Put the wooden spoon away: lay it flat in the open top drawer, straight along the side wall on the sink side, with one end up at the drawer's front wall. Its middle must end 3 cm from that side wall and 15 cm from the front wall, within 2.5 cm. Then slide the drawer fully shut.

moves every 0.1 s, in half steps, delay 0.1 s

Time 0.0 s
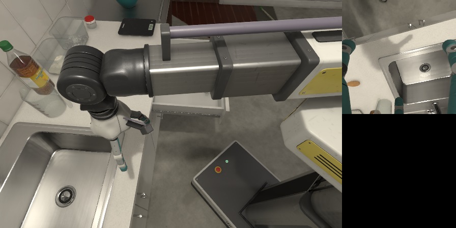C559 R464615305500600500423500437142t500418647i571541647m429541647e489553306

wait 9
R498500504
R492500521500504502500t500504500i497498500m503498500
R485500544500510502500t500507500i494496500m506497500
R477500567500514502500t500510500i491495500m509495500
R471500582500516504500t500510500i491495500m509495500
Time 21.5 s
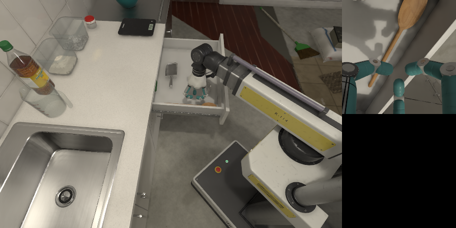C559 R528690394496598482490482402022t500481633i516510633m483509633e547629386

hold
R506502521503504506500t500503500i498499500m502499500
R515500545505508511500t500505500i496497500m504498500
R525498564506514519500t500505500i495497500m504498500
R534496575509516523500t500505500i495497500m505498500
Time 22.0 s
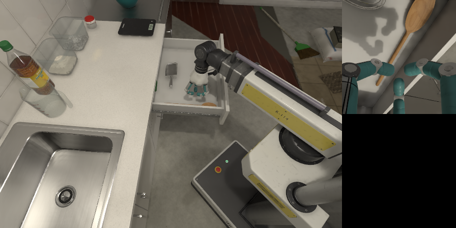C559 R530690400490598485487483402016t500484633i514508633m486508633e551630389

R545492580511518527500t500505500i495497500m505497500
R551488581509520529500t500505500i495497500
R560482574509520529500t500505500i495497500m504497500
R568478569507520529500t500505500i495497500m505497500
R577474558507520529500t500505500i496498500
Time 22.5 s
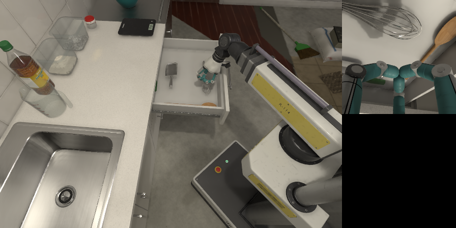C559 R542687421463593496474485405002t500492633i507504633m491505633e573630400

R582472551505520530500t500501499i498499499m501499499
R589474545503518524500t500504497i495497496m504498497
R595480538498516518500t500504497
R598488530495516511500m505497497
R601496523492516503500
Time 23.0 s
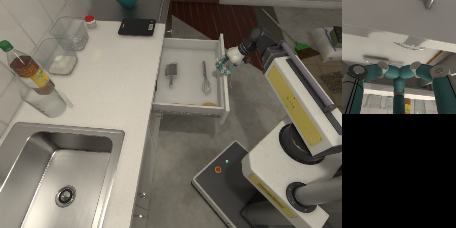C559 R565680434443582505462479410000t500493633i506504634m493504633e601630405

R600500515492514499500i495496497
R596502510492512499500
R583502505494508501500
R569502503494506501500
R550502499496506498500
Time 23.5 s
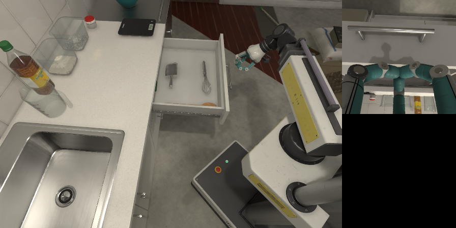C559 R592680437442581506452472417000t500493634i506504634m493504633e624630409

R534502498498504498500
R518502498
Ri495497496m504498497
R500500500
Ri496497496
hold
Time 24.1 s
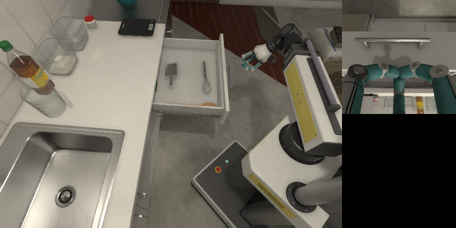C559 R596680437443582506451472418000t500493634i506504634m493504633e628630409

R500508500t500503497i496498496e500508502
R500520500t500503498e500520502
R500534500e500534502
R500544500e498542502
R500554500e496546502
R500558500t500502498i496498497e494546503
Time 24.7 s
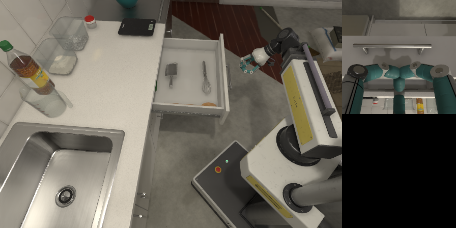C559 R596687437443582506451472418000t500493633i506504634m493504633e628636409

R500556500e496544502
R500554500e498544502
R500550500m503498498e500544502
R500550500e500544502
R500552500e498544502
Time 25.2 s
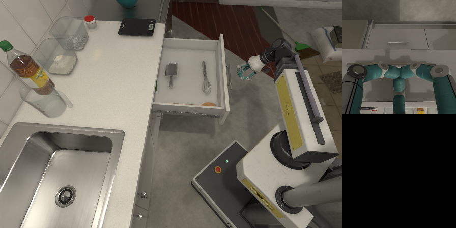C559 R596700437444583506450473418000t500493633i506504633m493504633e627649409

R500552500e498544502
R500552500e498544502
R500548500e500544502
R500538500m503499498e506542501
R500522500e504526502
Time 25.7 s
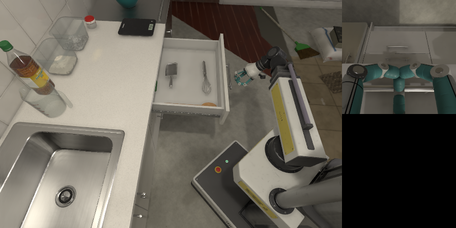C559 R596713437444583506450472418000t500493633i506504633m493504633e628663409

hold
hold
R486498502
R472500503
R462500504
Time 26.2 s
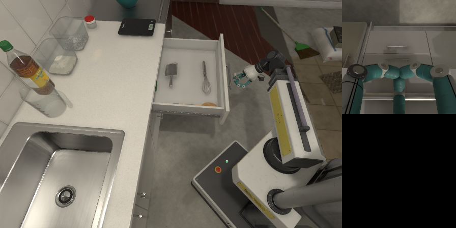C559 R595715437443582506451472418000t500493633i506504633m493504633e627664409

R456500505
R440500507
R426500508t500502498
R413500510
R403500511i496498497
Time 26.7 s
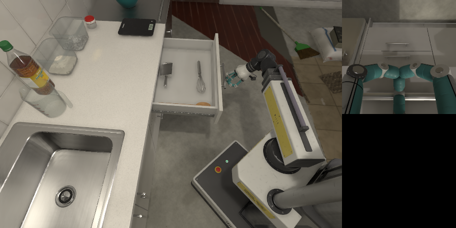C559 R583715438443582506451472418000t500493633i507504633m494504632e617664410

R395500512
R393500512i497499497m501499498
R391500512
R391500512
R393500512t500502499
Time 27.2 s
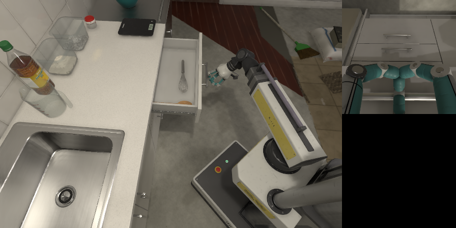C559 R556715441443582506451472418000t500492632i507504633m494503632e596664413

R393498512m501500499
R393498512t500501499
R391498512
R391500512498500500500
R393500512
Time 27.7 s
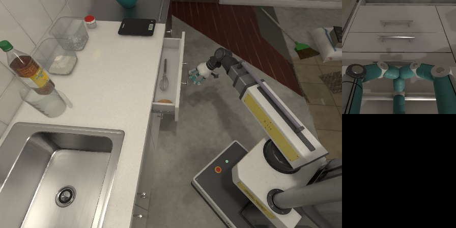C559 R525715444443582506451472418000t500492632i507504633m494503631e567664418

R397500511
R403500511
R415500509
R424500508
R438500507
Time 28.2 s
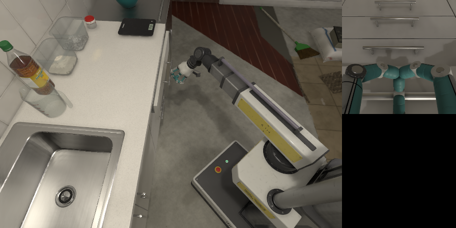C559 R500715447443582506451471418000t500492632i507504633m494504631e547664422

R448500506
R460500504
R468500503
R478500502
R486500504
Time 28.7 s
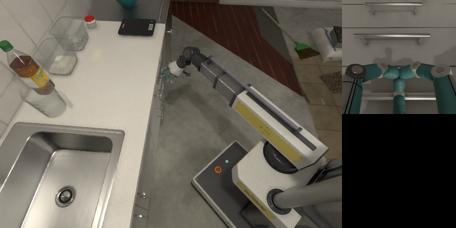C559 R489715448443582505451471418000t500492632i507504632m493504632e538664424

R492500503
hold
hold
hold
hold
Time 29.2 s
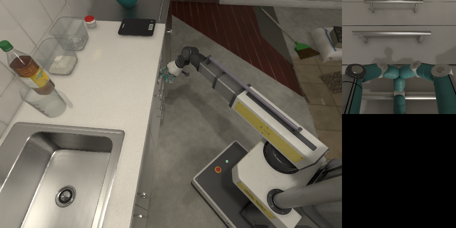C559 R488715448443582506451471418000t500492632i508504632m495503631e537664424

Ri497499498
Rm499500499
hold
Rt500501499
R504500502
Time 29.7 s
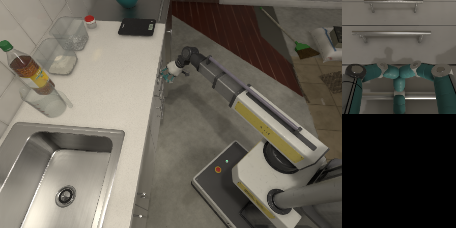C559 R488715448443582506451471418000t500492632i508504632m495503631e537664424

R524500499
R552502496t500496504i502501503m496503504
R578500492t500472516i525515517m474516518
R591500490t500439518i552530518m449531519
R599500489t500434511i558534511m439536510
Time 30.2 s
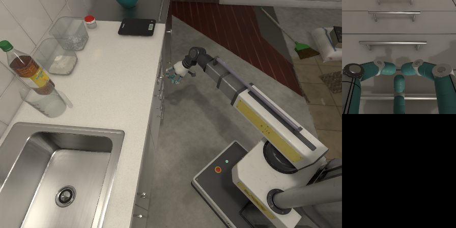C559 R500715447443582506451471418026t500478642i518510642m482511642e546664422

R593500490t500453500i546527499m455526499
R582500491t500476495i524514495
R562500493m493503497
R542500495
R524500497t500499499i500500499
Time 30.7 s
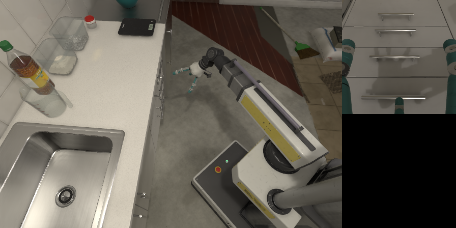C559 R522715444443582505451471418142t500416647i572542647m429542647e568664418

Rt500501500
hold
hold
Rt500501500i499500500m500499500
R500500500
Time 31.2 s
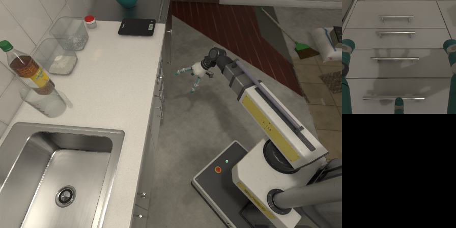C559 R523715444443582505451471418142t500417647i572541646m429542647e569664418

hold
hold
hold
Ri501500500
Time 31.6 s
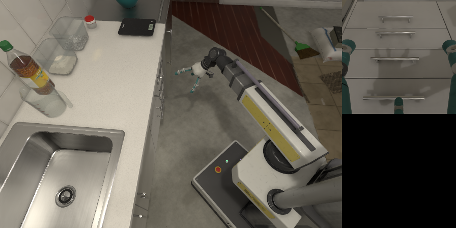C559 R523715444443582505451471418142t500418647i570541647m429541647e568664418

done
